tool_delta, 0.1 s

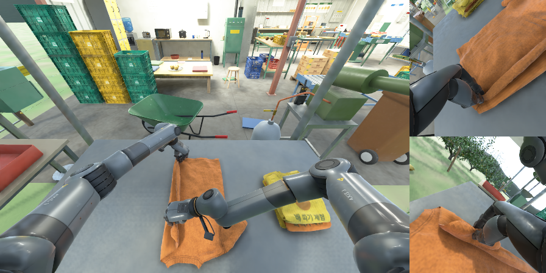R -127 626 180, -29 96 1, -96 -29 0, 0, tips 15 38 124, 24 52 125, 6 53 126, -13 47 121. L -145 640 506, -24 97 -1, -97 -24 -4, 0, tips 15 -37 125, 24 -50 125, 6 -52 126, -13 -48 121. Base. Head 0 42. Camera 671, 0 67 74, 100 0 0

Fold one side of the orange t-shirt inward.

R500501509503500500501t508540478i498475487m500484491r500501500 L500500501501500500500t508456475i498525487m500516492r500500500 B500500500
